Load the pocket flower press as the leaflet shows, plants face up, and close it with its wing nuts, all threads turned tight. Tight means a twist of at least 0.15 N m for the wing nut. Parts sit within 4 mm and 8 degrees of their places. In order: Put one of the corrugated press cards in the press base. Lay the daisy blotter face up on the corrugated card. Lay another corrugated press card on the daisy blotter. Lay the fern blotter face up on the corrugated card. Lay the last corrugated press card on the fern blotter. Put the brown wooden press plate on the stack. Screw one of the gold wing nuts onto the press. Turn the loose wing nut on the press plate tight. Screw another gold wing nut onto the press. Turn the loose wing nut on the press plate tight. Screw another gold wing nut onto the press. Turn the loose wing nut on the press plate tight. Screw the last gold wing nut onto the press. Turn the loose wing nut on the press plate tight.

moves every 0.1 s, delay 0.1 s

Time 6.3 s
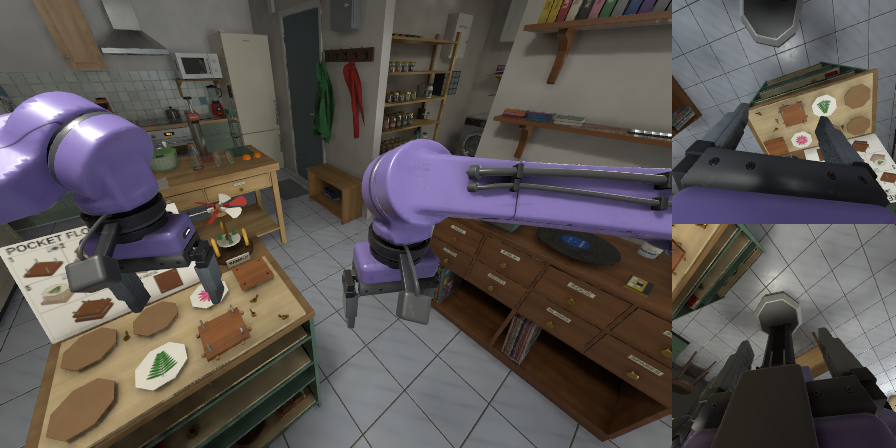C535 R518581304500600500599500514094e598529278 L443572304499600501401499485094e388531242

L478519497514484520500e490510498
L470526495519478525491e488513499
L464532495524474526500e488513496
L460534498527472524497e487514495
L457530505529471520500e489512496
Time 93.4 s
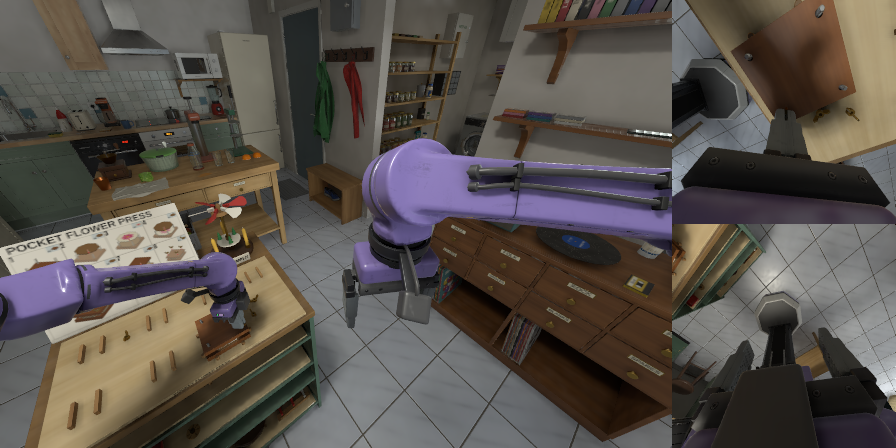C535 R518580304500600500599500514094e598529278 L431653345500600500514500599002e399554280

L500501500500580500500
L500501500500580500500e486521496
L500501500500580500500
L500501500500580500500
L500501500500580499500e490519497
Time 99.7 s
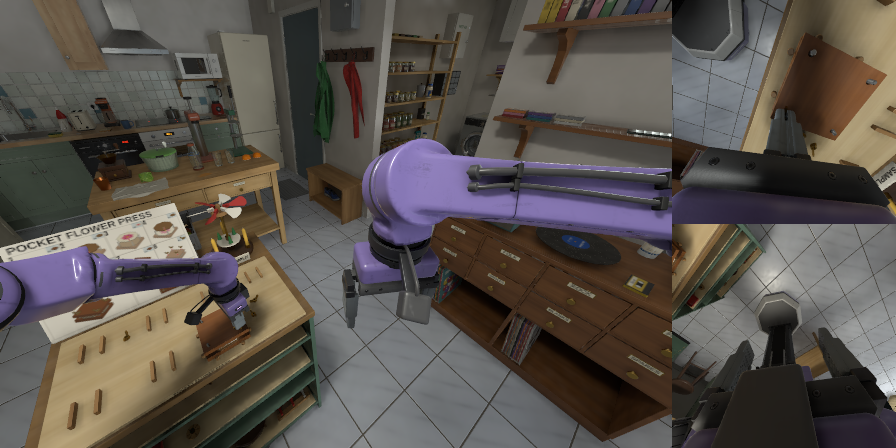C535 R518580304500600500599500514094e598529278 L431652345500600500441500581002e404549281

L499501500500580500500
L499501501500580500500
L499501501500580500500e482522496
L499501501500580500500
L499501501500580499500
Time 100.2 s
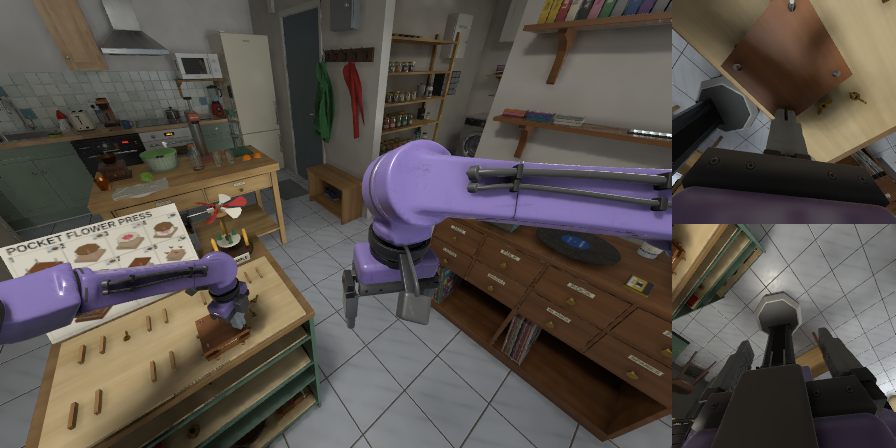C535 R518580304500600500599500514094e598529279 L431652345499600499547501588002e396558280

L499501501500580499500e486521496
L499501501500580499500
L500501501500580499500
L500501501500580499500e490520497
L500501501500579500500
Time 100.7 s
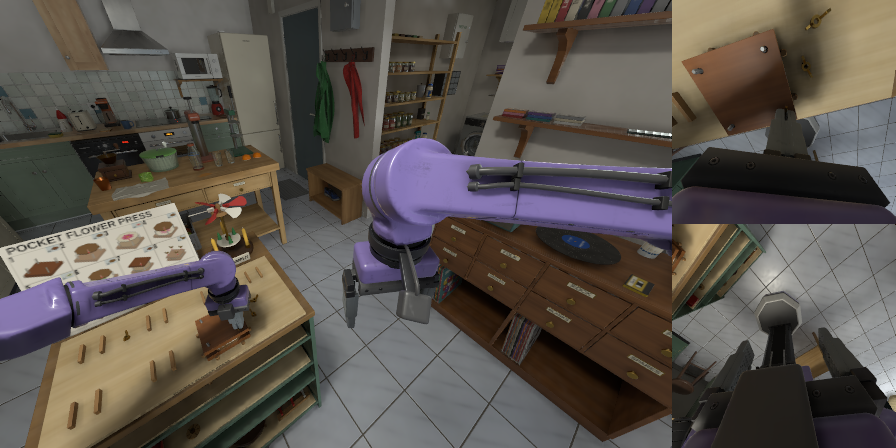C535 R518580304500600500599500514094e598529279 L431652345500600500600500507002e392564279

L500501501500573500500
L500501501500563500500
L500501501499543500500e497510499
hold
L500501501500509500500
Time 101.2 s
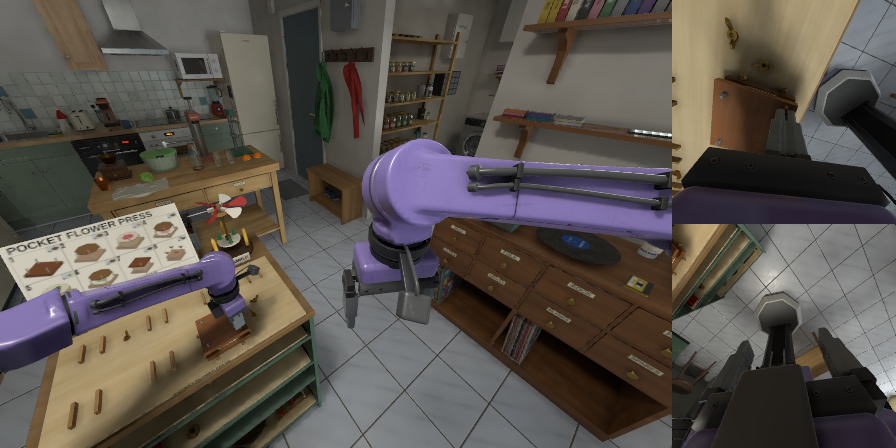C535 R518581304500600500599500514094e598529279 L431652345500600500568500426002e389571277

hold
hold
hold
L500500501500497500540
L500500501500493500500
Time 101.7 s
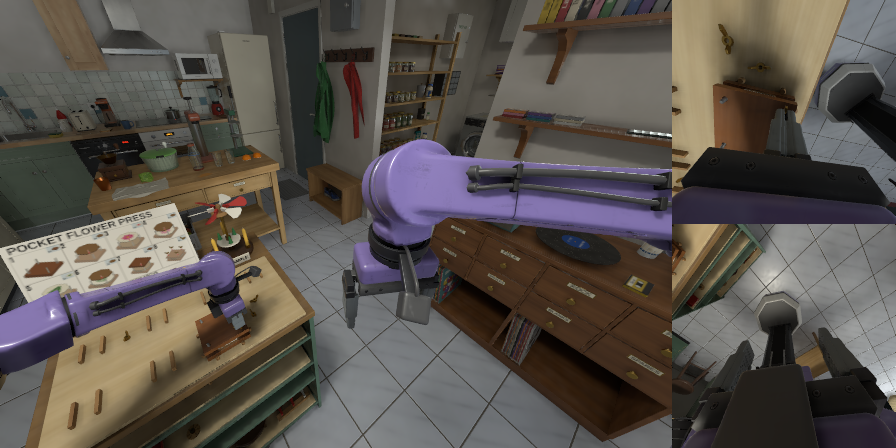C535 R518581304500600500599500514094e598529279 L431652345500600500566500424002e388571277

L500500500500480500500
L501500499500465500500
L501500499500446500500e505488502
L501500500500433500500
L500500500500425501500e507487503
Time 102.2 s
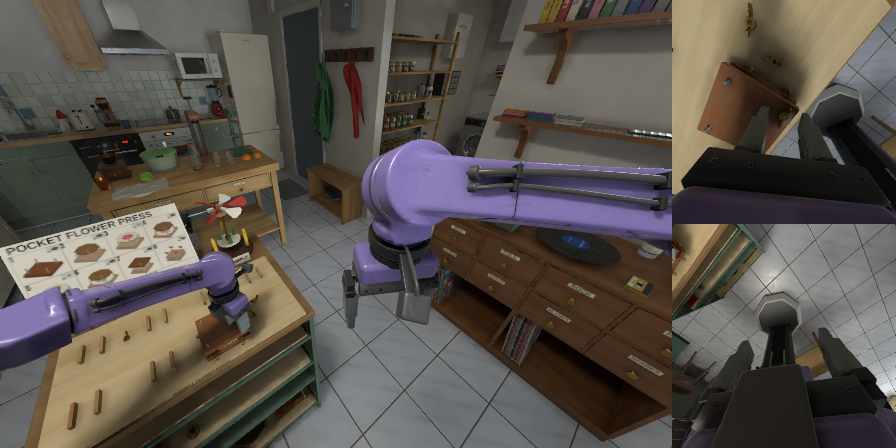C535 R518581304500600500599500514094e598529278 L431652345500600500595500468042e390567278

L500500500500421500500
L500500500500420500500
L500499500500420500500
L500499500500420500500e513480504
L500499500500420500500
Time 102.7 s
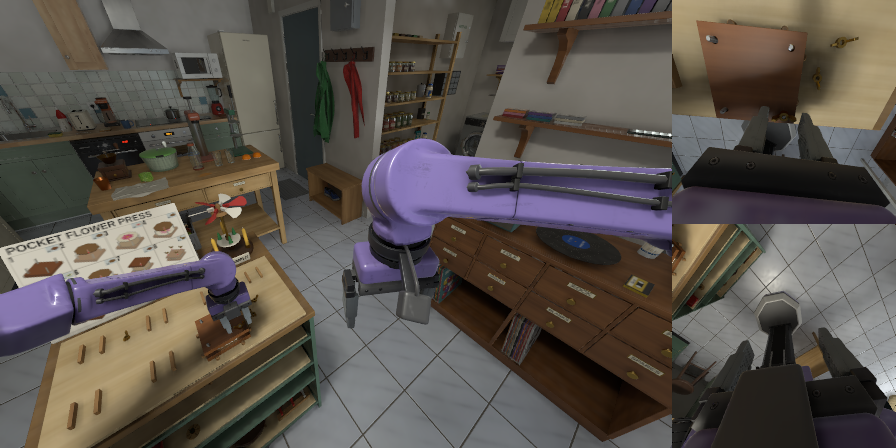C535 R518580304500600500599500514094e598529278 L431652345500600500579500562042e393562279

L500500500500420500500
L500500500499420500500e517481504
L500500500499420500500
L500499500500420500500e519481504
L500499500500420501500
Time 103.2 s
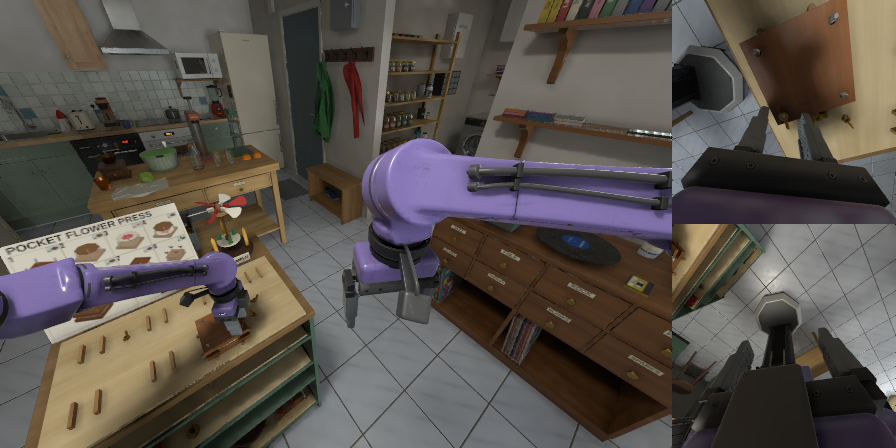C535 R518580304500600500599500514094e598529278 L431652345500600500468500595042e401552281

L500499499500420501500
L500500500500420500500e525482504
L500500500500420500500
L500500500500420500500
L499499500500420500500
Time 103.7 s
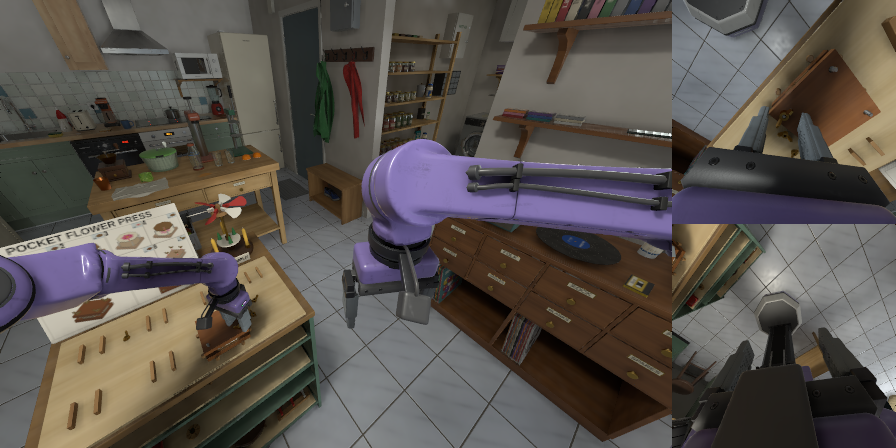C535 R518581304500600500599500514094e598529278 L431652345500600500401500512042e412545282

L499499500500420500500e531487504
L500499500500421500500
L500500500500421500500
L500500500500420501500
L500500500500420501500e532495503
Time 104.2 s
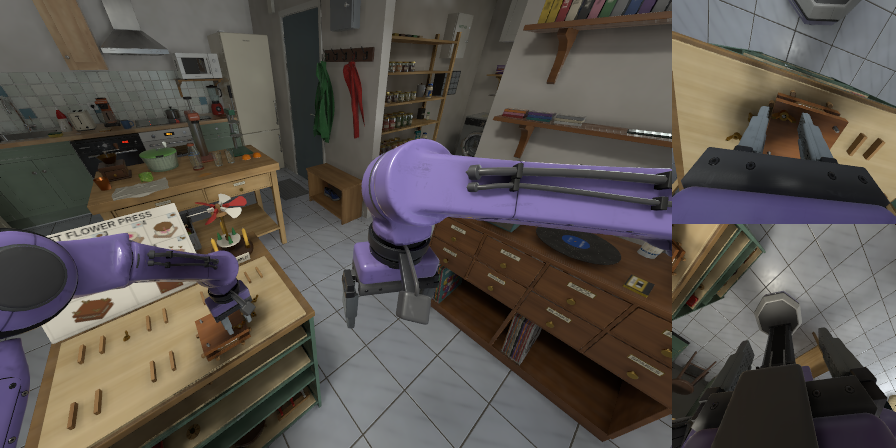C535 R518580304500600500599500514094e598529278 L431652345500600500437500422042e422540284

L500499501500424501460
L500499501500445500460
L500500500500469500460
hold
L500500500500501500500
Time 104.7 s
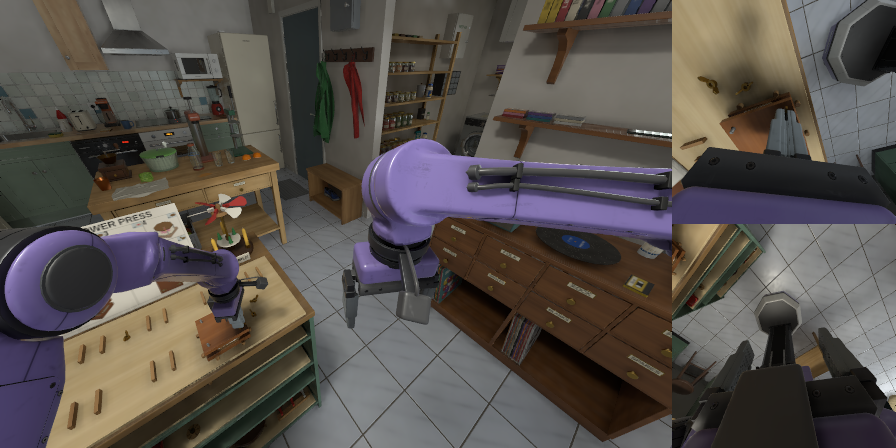C535 R518580304500600500599500514094e598529278 L431652345500600499514499401002e433539285

L500500500500525500500
L500501500500550500500
L500501500500569499500
L500501500500577499500
L500501500500579499500e465508497
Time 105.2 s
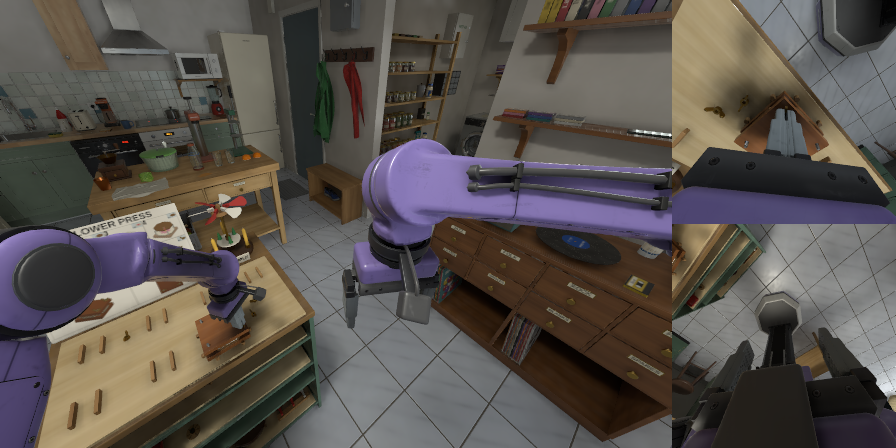C535 R518580304500600500599500514094e598529278 L431652345499600500453499412002e426540284

L500501500500579499500
L500501500500580499500
L500501500499580499500e465515497
L500501500499580500500
L500501500499580500500
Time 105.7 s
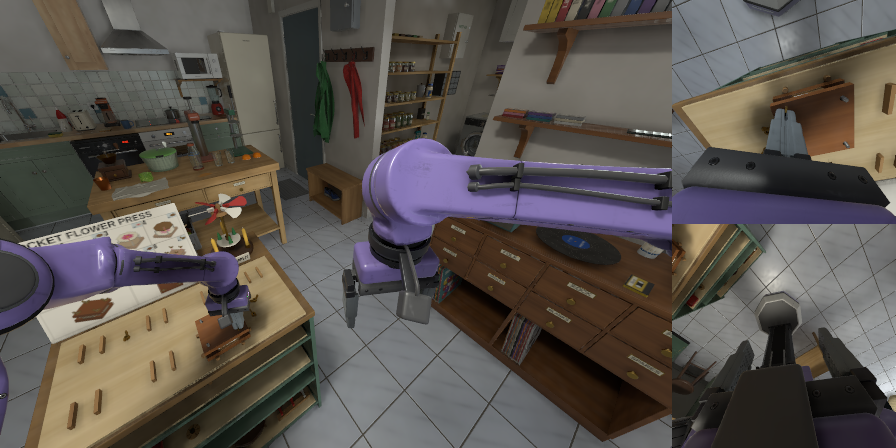C535 R518580304500600500599500514094e598529278 L431652345500600500400500504002e413544283

L500501500499580500500e469520496
L500501500499580500500
L500501500499580500500
L499501500500580499500
L499501500500580499500e477522495
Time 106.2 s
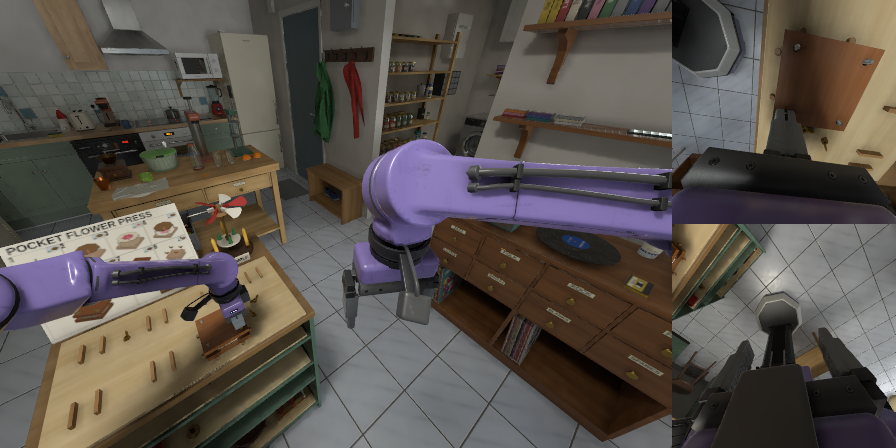C535 R518581304500600500599500514094e598529278 L431652345500600500460500592002e402552281

L499501500500580500500
L500501500500580500500e481523496
L500501501500580500500
L500501501500580500500
L500501501500580500500e487520496
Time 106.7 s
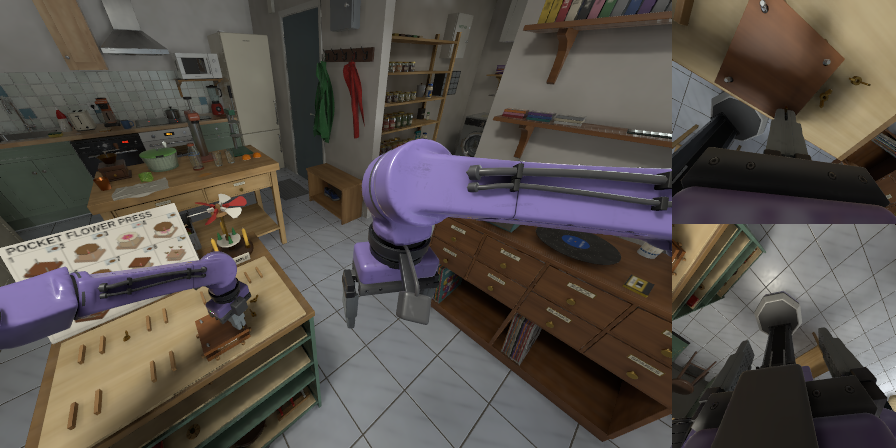C535 R518581304500600500599500514094e598529278 L431652345500600499565501576002e395560279

L500501501500580499500
L500501501500580499500
L499501500500580499500e490520497
L500501500500579500500
L500501500500573500500
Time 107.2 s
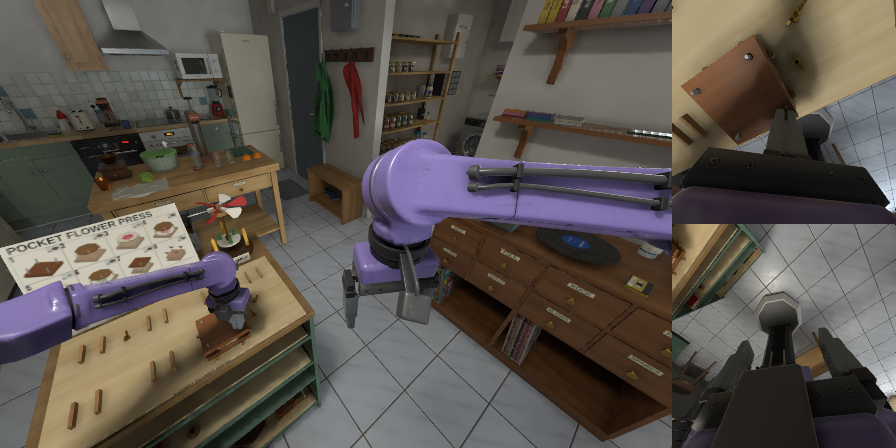C535 R518580304500600500599500514094e598529278 L431652345500600500597500474002e390568278

L500501500500563500500e495516499
L500501500499543500500
hold
hold
hold
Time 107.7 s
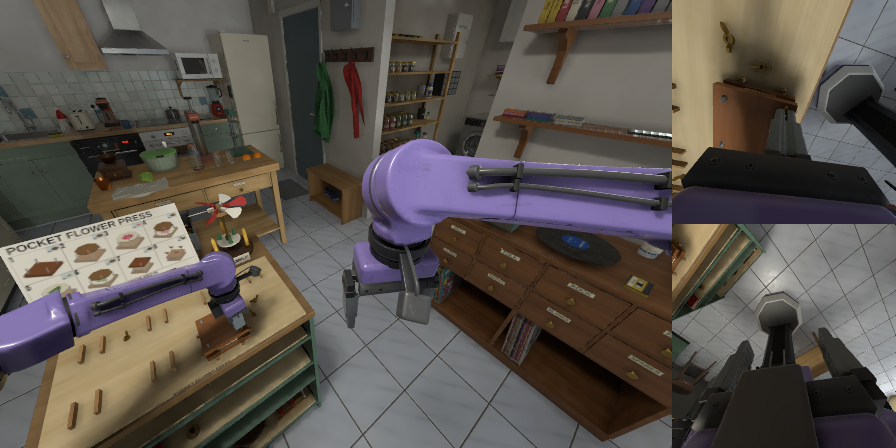C535 R518581304500600500599500514094e598529278 L431652345500600500566500425002e389571277

L500501500500501500500
hold
hold
hold
L500500500500498500540
L500500500500493500500
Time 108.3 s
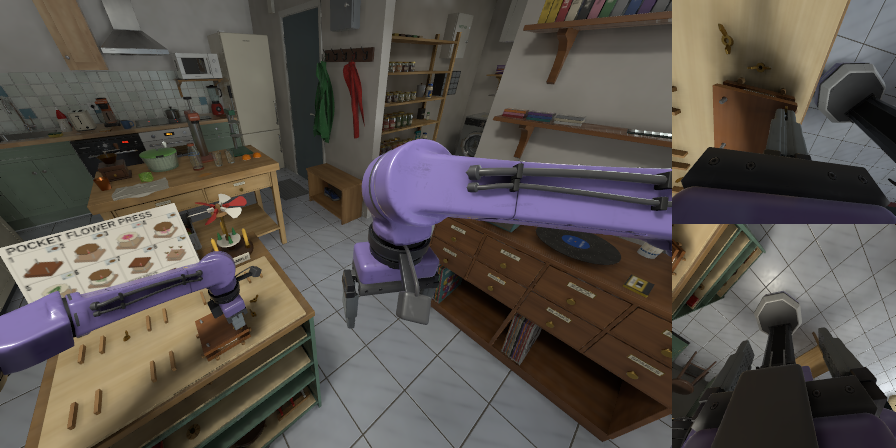C535 R518581304500600500599500514094e598529278 L431652345500600500566500425002e388572277

L500500501500480500500
L500500500500465500500
L500500500500447500500
L500499500500433500500e506487503
L500499500500425500500
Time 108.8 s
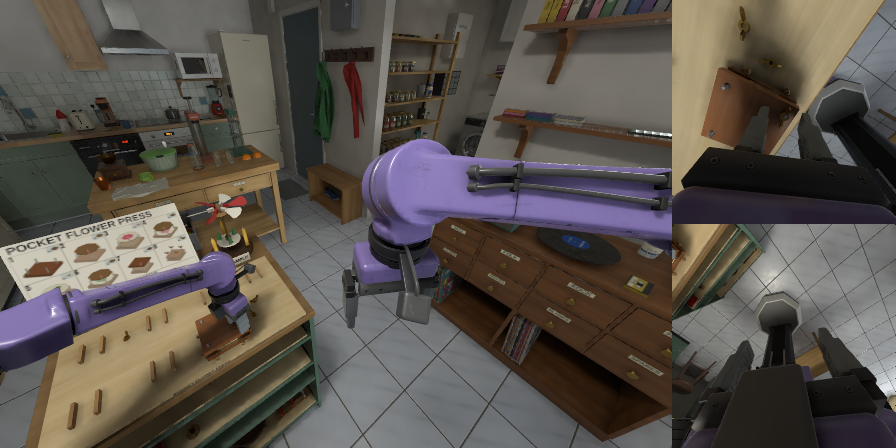C535 R518581304500600500599500514094e598529278 L431653345500600500591500458042e390568278

L500499500500421500500
L500500500500420501500e510483504
L500500500500420501500
L500500500500420501500
L500499500500420500500e513480503
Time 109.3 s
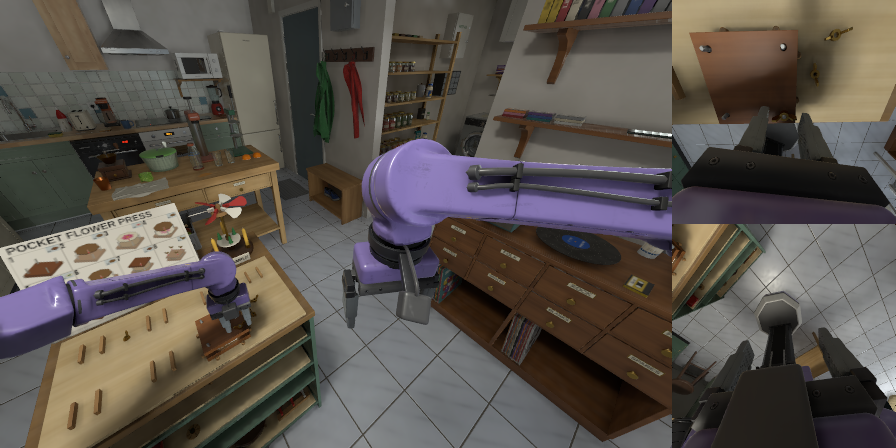C535 R518581304500600500599500514094e598529278 L431653345500600500579500562042e394561279

L500499500500420500500
L500500500500420500500e515481503
L500500500500420500500
L500500500500420500500
L500499500500420500500e522480504
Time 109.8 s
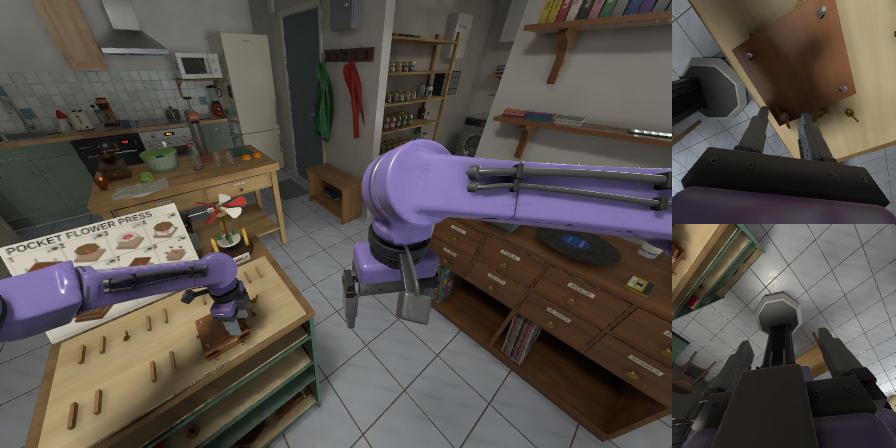C535 R518581304500600500599500514094e598529278 L431653345500600500478500598042e401553281

L500499500500420501500
L500499500500420501500
L500500500500420501500e527482504
L500500500500420500500
L500500500500420500500
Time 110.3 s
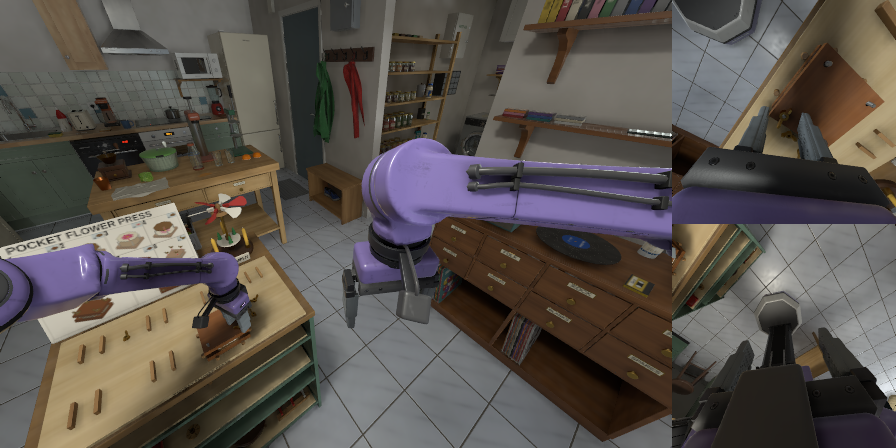C535 R518580304500600500599500514094e598529278 L431652345500600500403500523042e411545282

L499500500500420500500
L499499500500420500500
L500499500500420500500e531490503
L500499500500421500500
L500500500500421501500
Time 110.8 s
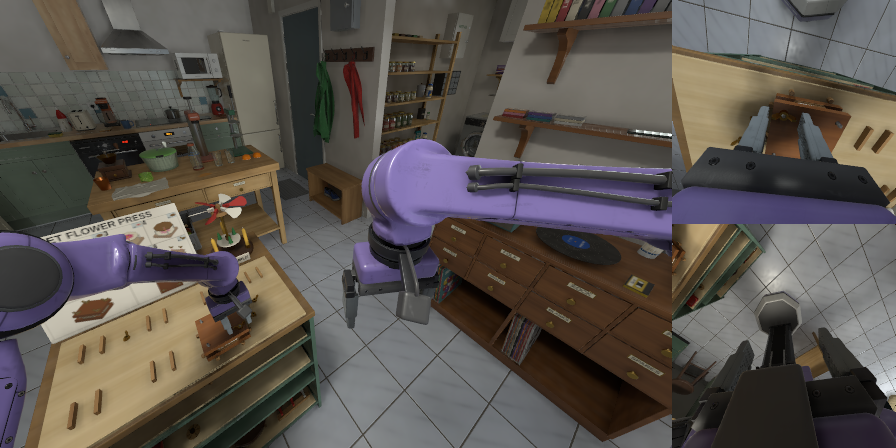C535 R518581304500600500599500514094e598529278 L431653345500600499438500422042e424540284

L500500500500425501460
L500500501501445501460
L500500501501469500472
hold
L500500500500501500500
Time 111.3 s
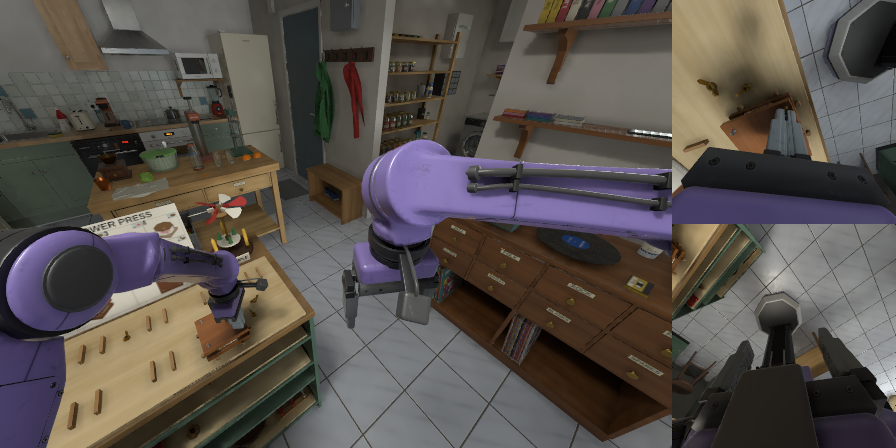C535 R518581304500600500599500514094e597529278 L431653345500600500513500401003e433539285

L500500500500525500500e487501499
L500500500500549500500
L500501500500568500500
L500501500500576499500
L500501500499579500500
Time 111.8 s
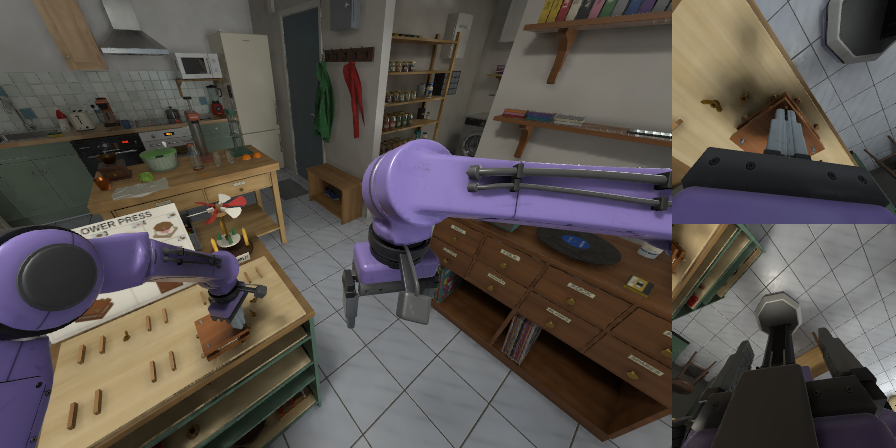C535 R518581304500600500599500514094e598529278 L431653345500600500463500407002e426540284

L500501500499580500500e464511497
L500501500499580500500
L500501500499580499500
L500501500499580499500
L500501500499580499500
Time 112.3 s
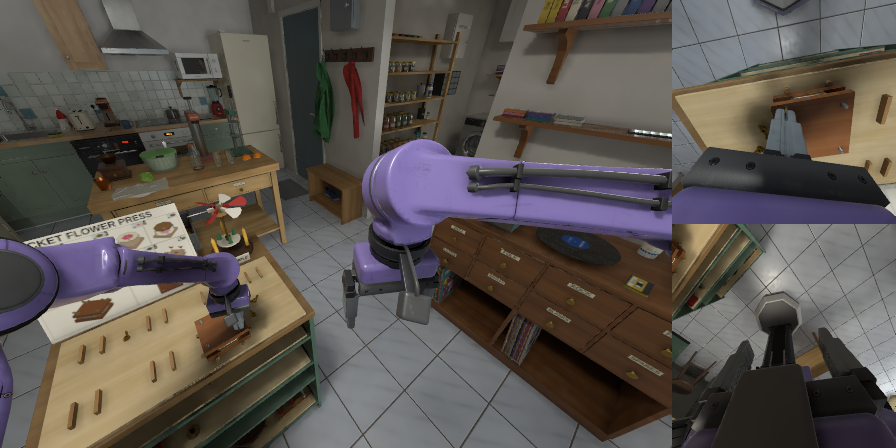C535 R518581304500600500599500514094e598529278 L431653345499600500400499493002e412544283

L500501500499580499500e469520495
L500501500499580500500
L500501500499580500500
L500501500500580500500e476522496
L499501500500580500500
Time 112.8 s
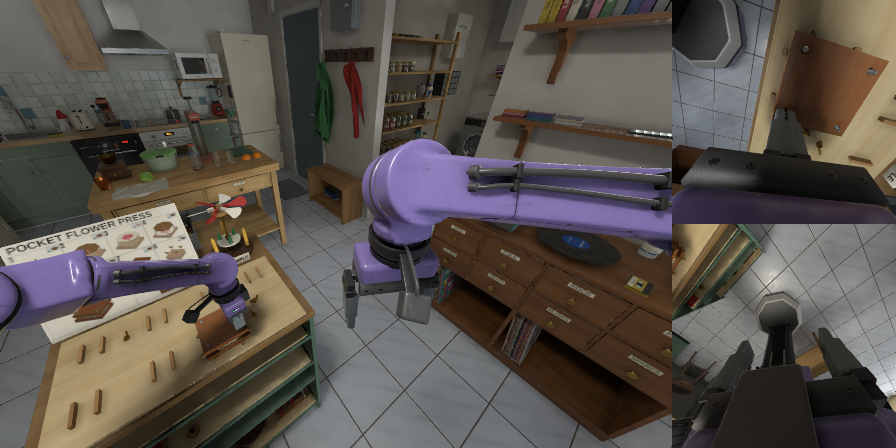C535 R518580304500600500599500514094e598529278 L431653345500600500450500587002e402552281

L499501500500580500500
L499501500500580500500e482522496
L500501500500580500500
L500501501500580500500
L500501501500580500500e487521496
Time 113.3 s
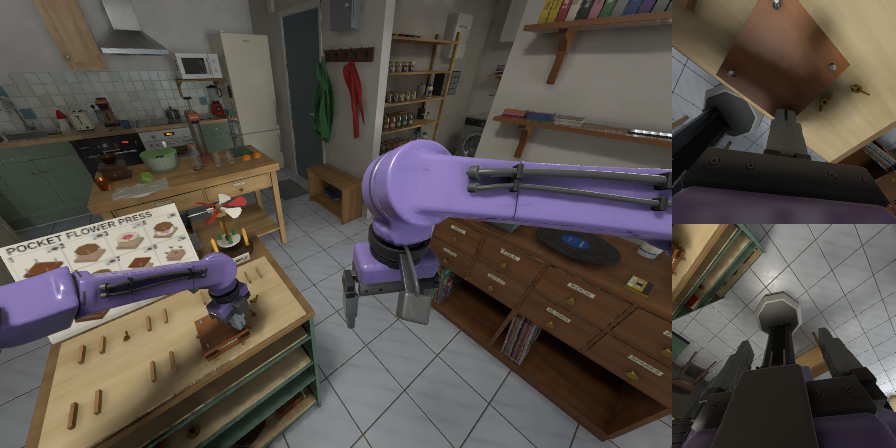C535 R518581304500600500599500514094e598529278 L431653345500600500547500588002e395559279

L500501501500580500500
L500501501500580499500
L500501501500580499500e490519496
L500501501500578499500
L500501500500573500500
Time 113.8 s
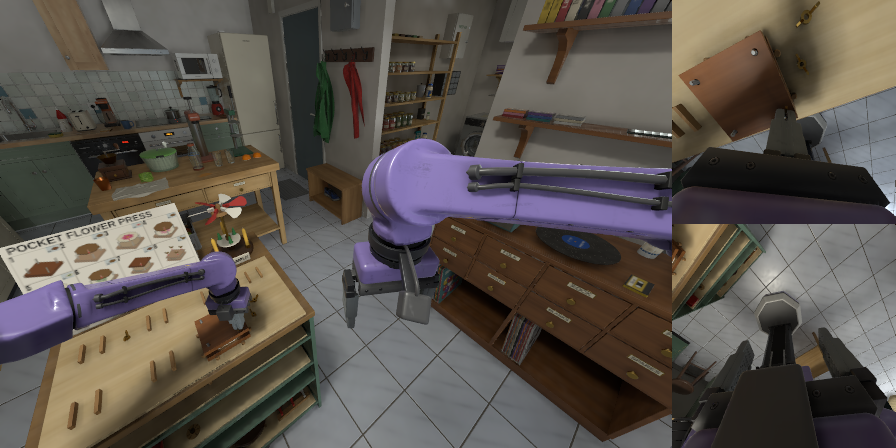C535 R518580304500600500599500514094e598529278 L431653345500600500599500485002e390568278

L500501500500563500500
L500500500500543500500e497509499
L500500500500524500500
hold
hold
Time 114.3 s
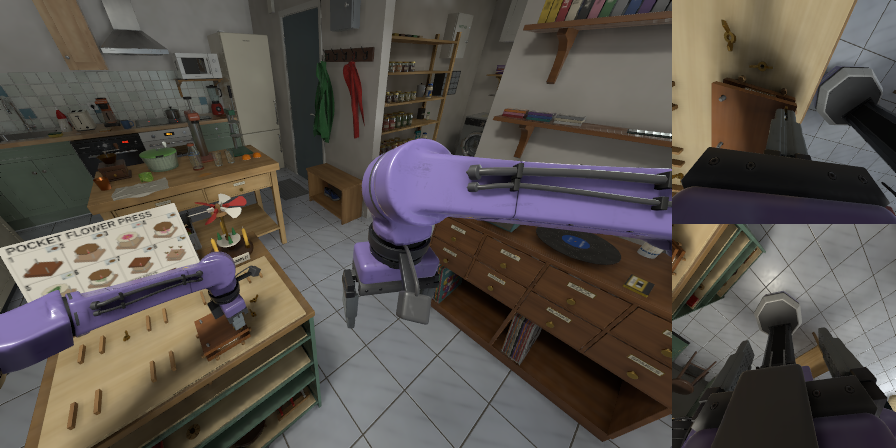C535 R518580304500600500599500514094e598529278 L431653345500600500567500425002e389571277

hold
hold
L500500500500498500540
L500500500500495500500
L500500500500488500500
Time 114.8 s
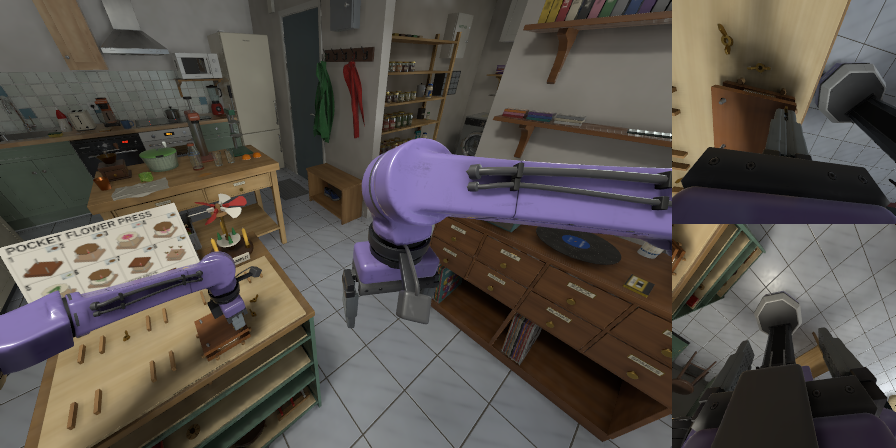C535 R518580304500600500599500514094e598529278 L431653345500600500566500425032e389571277

L500500500500479500500
L500500500500462500500e503494502
L500499500500445500500
L500500500500433500500
L500500500500427500500e507486503
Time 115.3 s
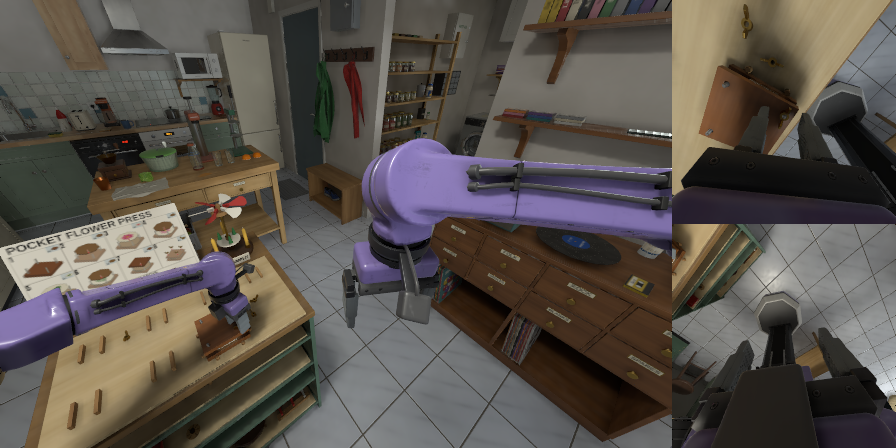C535 R518580304500600500599500514094e598529278 L431653345500600500593500462042e390568278

L500500500500425500500
L501499500500425500500
L500499500500425500500e510482503
L500499500500425500500
L500500500500425500500e511483503
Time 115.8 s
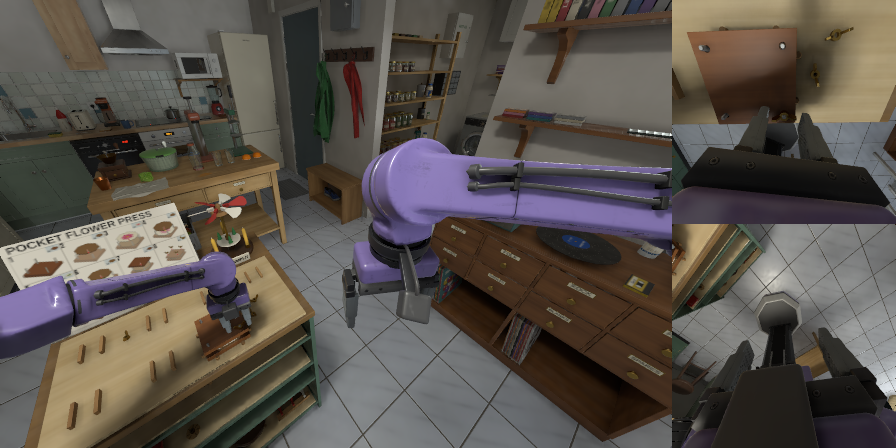C535 R518580304500600500599500514094e598529278 L431653345500600500579500561042e394561279

L500500500500425501500
L500500500500425501500e514483504
L500500500500429500500
L500499500500448500500
L499499500500471500460
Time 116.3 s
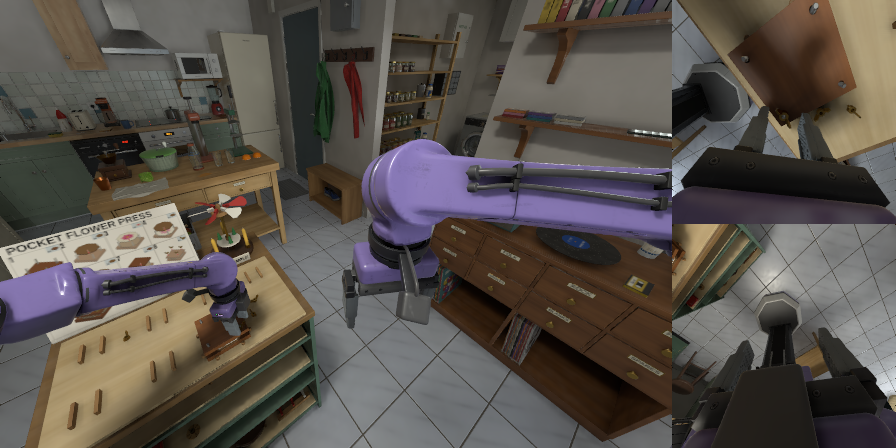C535 R518581304500600500599500514094e598529278 L431653345500600500488500599042e399554280

L500500500500489500460
L500500500500497500460
hold
L500500500500503500500
L500500500500517500500
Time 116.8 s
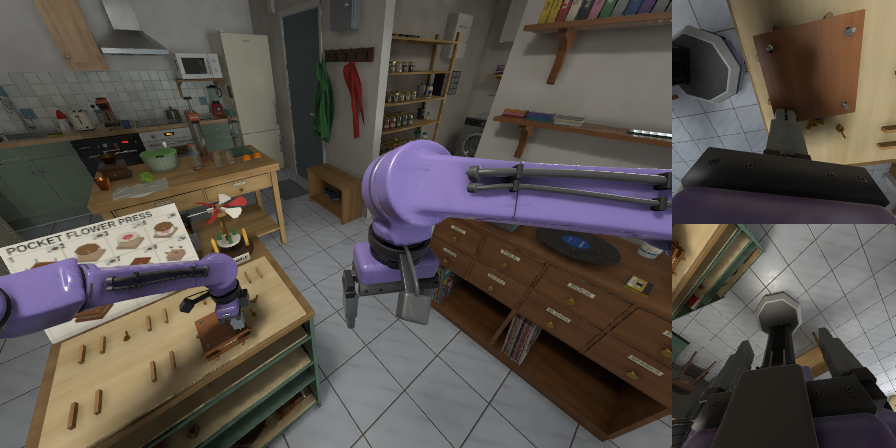C535 R518581304500600500599500514094e598529278 L431653345500600500472500596002e400554281

L500500499500531500500
L500500499500536500500
L500500499500532500500
L500500499500521500500
hold
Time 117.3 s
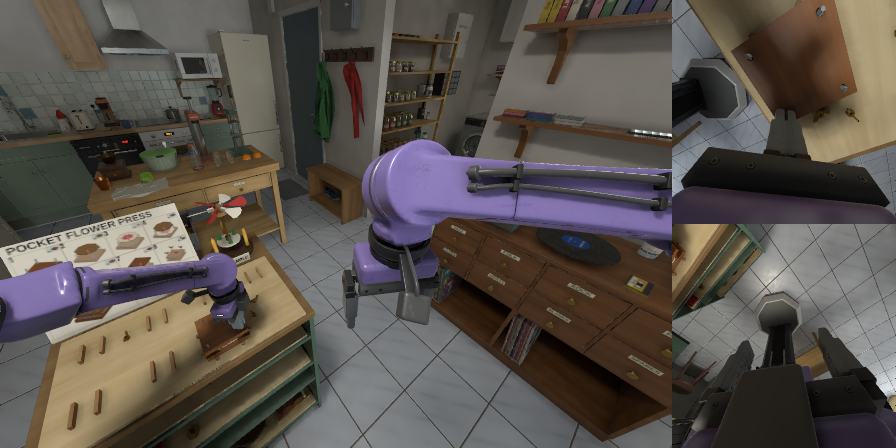C535 R518581304500600500599500514094e598529278 L431653344500600500509500600002e398556280

hold
hold
hold
L500500499499519500500e493509498
L500500499499539500500
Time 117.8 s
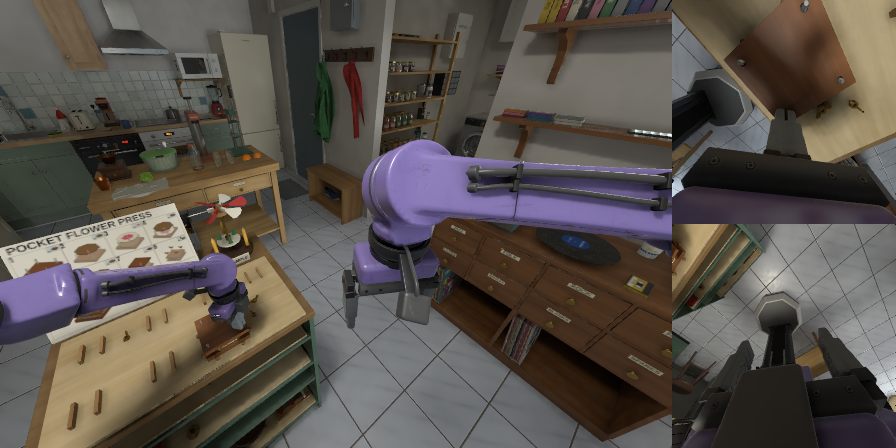C535 R518581304500600500599500514094e598529278 L431653344500600500515500599002e397556280

L500500499500555500500
L500500499500558499500
L500500499500550499500
L500500499500538499500
L500500500500524500500
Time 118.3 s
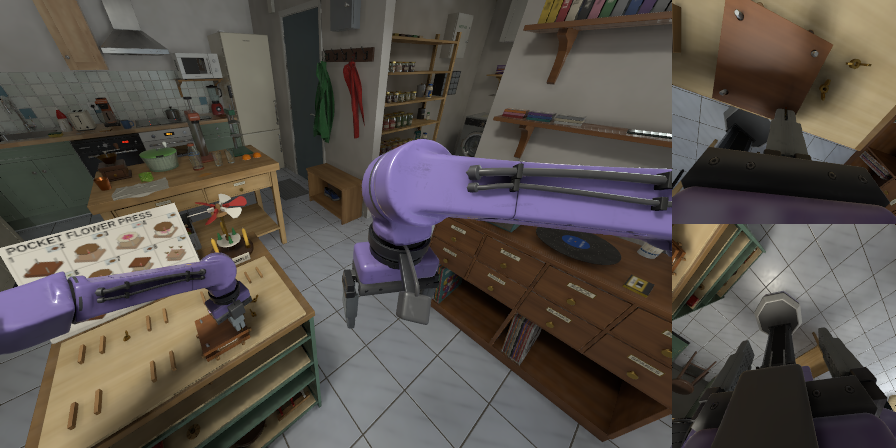C535 R518581304500600500599500514094e598529278 L431653344500600500574500567002e393562279

hold
hold
hold
hold
L500500500499501500514
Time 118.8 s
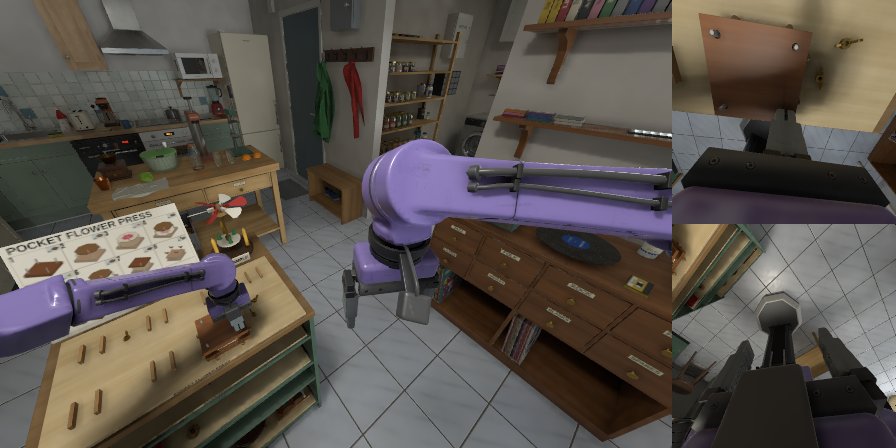C535 R518581304500600500599500514094e598529278 L431653344500600500583500555002e393562279

hold
hold
hold
L500499500
L500493500e497500497
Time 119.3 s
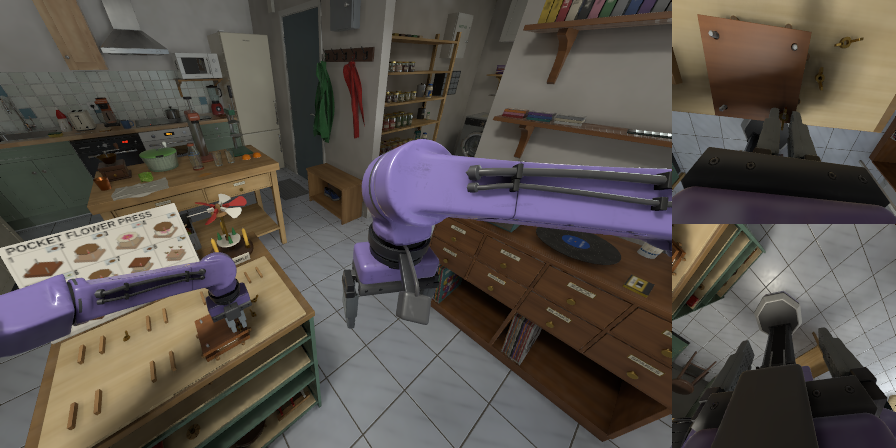C535 R518581304500600500599500514094e598529278 L431653344500600499584501555016e393562279

L500486502501499500500
L501482509501497500500
L503482517500494500500
L504488528500491500500
L506497534500489500503
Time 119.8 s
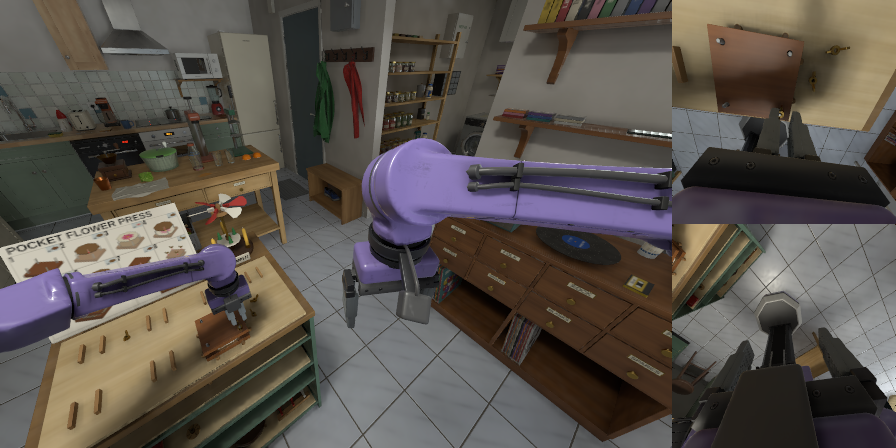C535 R518580304500600500599500514094e598529278 L432647349500600500581500559016e395561280

L506512536500489500500
L505525533500490500500
L504531525500492500500
L502529517501494500500
L502521510
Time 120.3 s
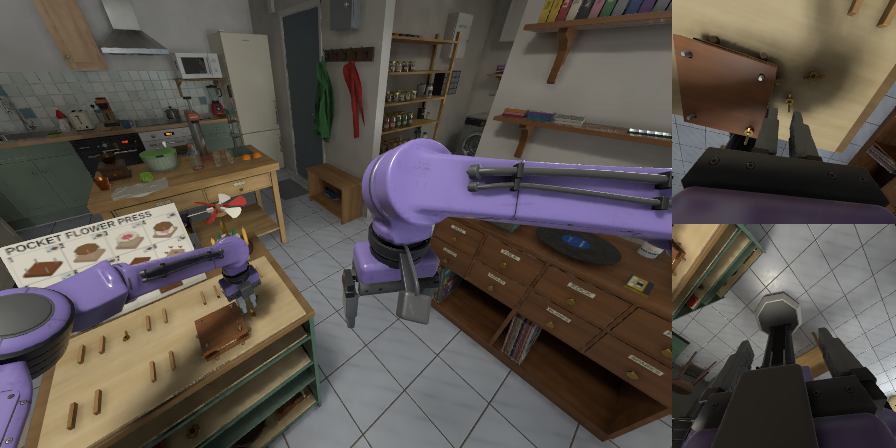C535 R518580304500600500599500514094e598529278 L433655360500600499572501569019e405568288

L501514506501498500500
hold
hold
L500501500
hold
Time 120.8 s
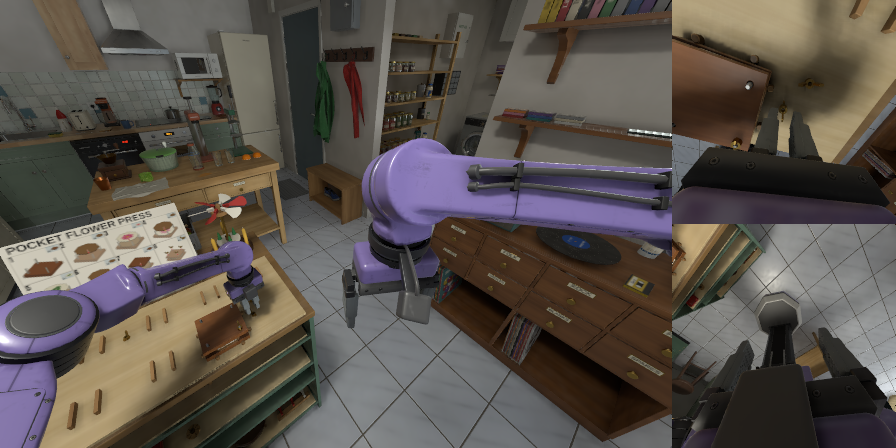C535 R518580304500600500599500514094e598529278 L434658362500600500571500571019e407571290

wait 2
L499505499500495500500
L499510498500490500500
L499515498500490500500
L500515499
L500512500e500508500
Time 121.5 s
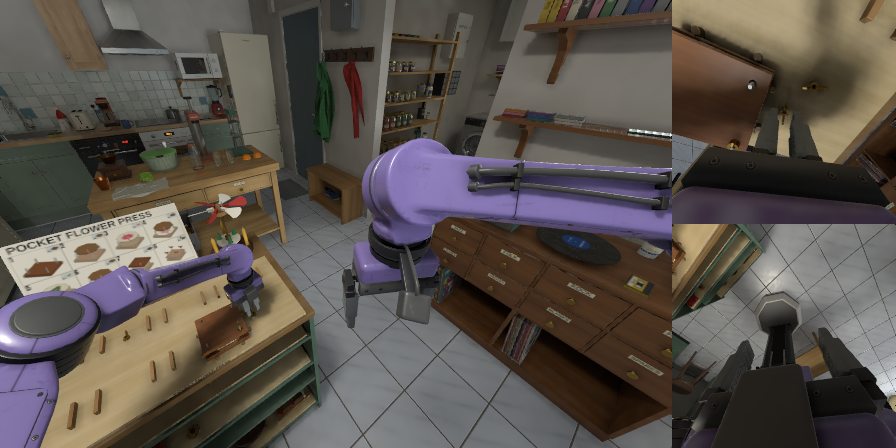C535 R518580304500600500599500514094e598529278 L433661362500600500565500576019e407571290

Le498507499
L500503500
hold
hold
L500500500500500500481
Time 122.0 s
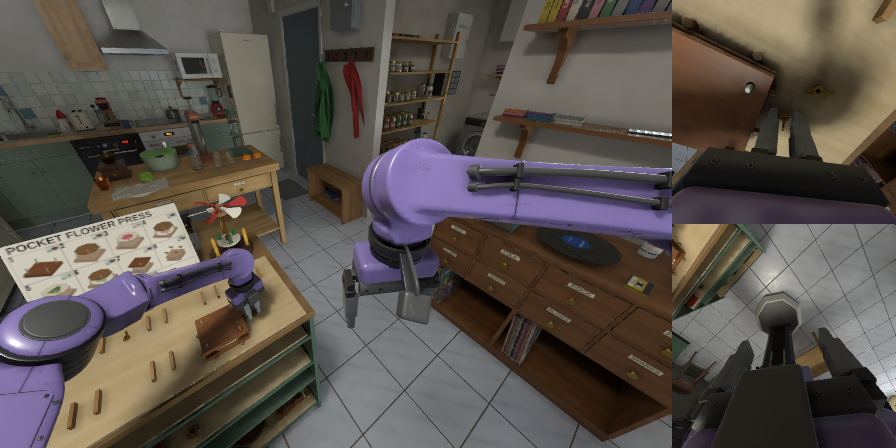C535 R518580304500600500599500514094e598529278 L433664362500600500564500577019e407574290

hold
hold
hold
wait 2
L500488500
L500475500
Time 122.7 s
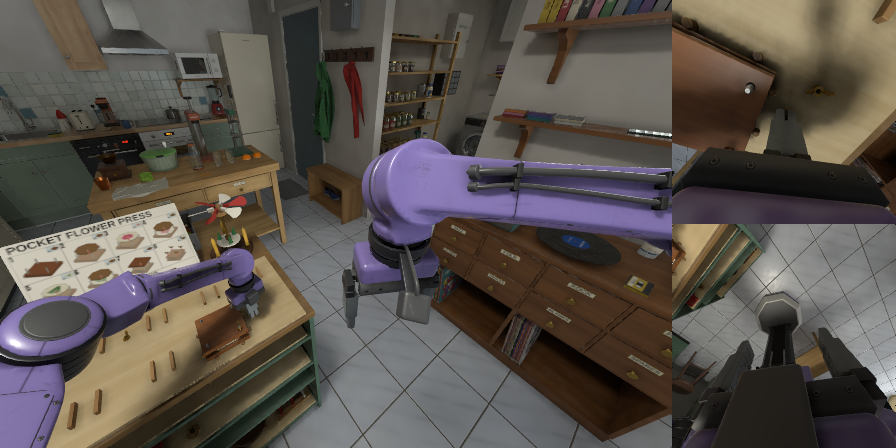C535 R518580304500600500599500514094e598529278 L433664362500600500564500577002e407574290

L499462500500496500500
L497458498500490500500
L492464496500477500500
L487475494500465500500
L482486493499453500500
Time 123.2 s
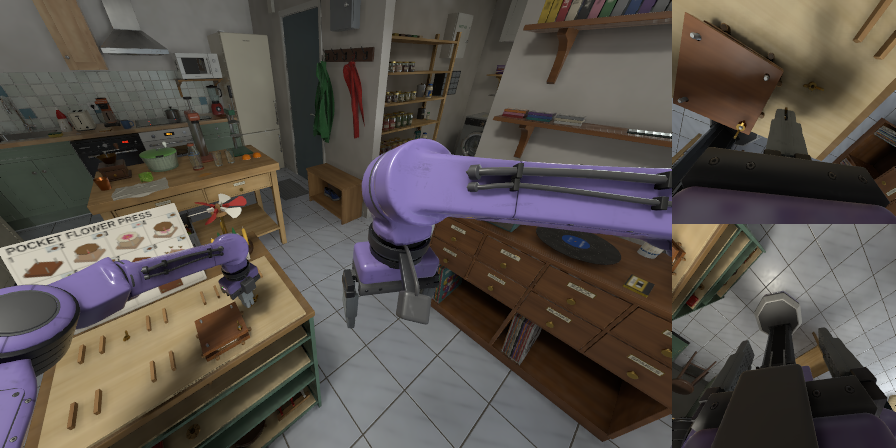C535 R518580304500600500599500514094e598529278 L432650361500600500552500586002e405566288

L480491492500446500500e493484492
L479494492500442500500
L479494491500441500500
L479494491500440500500
L479494491500440500500
